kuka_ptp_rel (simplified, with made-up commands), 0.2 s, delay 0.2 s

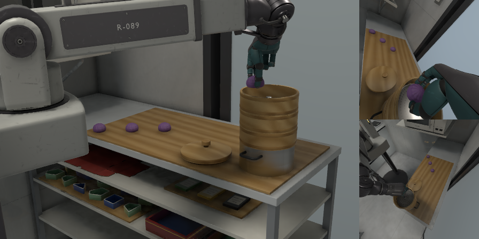R joints 16 93 92 35 -81 -70, 649 -53 266, -2 2 -100, 60 80 0, 40, tips 15 18 122, 24 73 123, 6 73 123, -9 31 77, -18 31 69. Torso joints 697. Base. Camera -195 -826 523, 57 76 -31, 79 -61 -2

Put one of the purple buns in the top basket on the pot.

PTP_REL {A1 -0.05, A2 -0.87, A3 -1.1, A4 0.07, A5 0.74, A6 -0.47}
GRIP(36.8)
